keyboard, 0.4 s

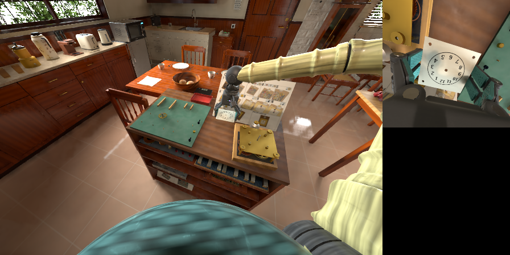R 201 481 568, 0 100 -2, -95 1 32, 99. Base. Camera 605, 0 71 70, 100 0 0

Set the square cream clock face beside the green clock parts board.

> a64 f18 w69 e1 x5
